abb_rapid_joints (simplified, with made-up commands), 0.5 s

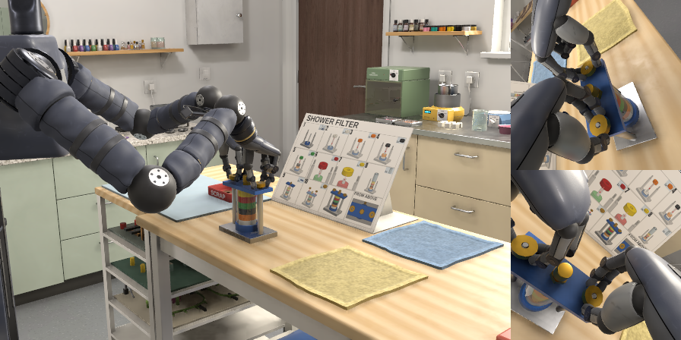R joints 46 21 -45 99 37 -80 19, 576 -47 1001, 0 0 -100, 86 52 0, 21, tips 15 29 124, 24 64 125, 6 66 125, -10 41 59, -21 41 53. L joints 49 30 -51 104 57 -74 1, 527 52 1000, 0 1 -100, -58 81 1, 21, tips 15 -30 124, 24 -66 125, 6 -65 124, -10 -40 59, -21 -40 53. Torso joints 783. Base. Camera 289 -1450 1370, 19 96 -23, 98 -20 -2
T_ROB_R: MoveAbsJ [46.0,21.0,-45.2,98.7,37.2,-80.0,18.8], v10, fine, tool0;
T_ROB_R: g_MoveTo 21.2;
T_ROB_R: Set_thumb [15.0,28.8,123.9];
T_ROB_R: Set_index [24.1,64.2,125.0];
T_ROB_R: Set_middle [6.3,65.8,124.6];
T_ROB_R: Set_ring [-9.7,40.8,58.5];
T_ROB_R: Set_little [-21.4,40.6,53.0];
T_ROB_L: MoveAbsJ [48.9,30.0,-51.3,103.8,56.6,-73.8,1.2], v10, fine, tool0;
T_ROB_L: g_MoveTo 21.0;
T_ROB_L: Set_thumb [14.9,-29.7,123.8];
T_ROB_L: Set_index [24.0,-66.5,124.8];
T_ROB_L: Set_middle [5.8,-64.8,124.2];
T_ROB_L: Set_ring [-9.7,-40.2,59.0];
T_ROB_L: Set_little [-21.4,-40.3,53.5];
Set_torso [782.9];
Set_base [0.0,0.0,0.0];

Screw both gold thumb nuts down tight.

T_ROB_R: MoveAbsJ [47.1,21.9,-45.8,97.0,41.7,-78.1,13.0], v20, fine, tool0;
T_ROB_R: g_MoveTo 29.0;
T_ROB_R: Set_thumb [15.4,25.2,124.5];
T_ROB_R: Set_index [24.3,68.9,125.2];
T_ROB_R: Set_middle [6.4,69.2,125.0];
T_ROB_R: Set_ring [-9.7,40.6,60.1];
T_ROB_R: Set_little [-21.4,40.8,54.4];
T_ROB_L: MoveAbsJ [47.2,29.3,-50.2,105.2,51.8,-75.0,7.3], v20, fine, tool0;
T_ROB_L: g_MoveTo 26.8;
T_ROB_L: Set_thumb [14.8,-27.0,123.9];
T_ROB_L: Set_index [23.6,-69.8,124.8];
T_ROB_L: Set_middle [5.9,-68.0,124.4];
T_ROB_L: Set_ring [-9.7,-40.4,60.6];
T_ROB_L: Set_little [-21.4,-40.5,54.9];
Set_torso [784.0];
Set_base [0.1,0.0,0.0];
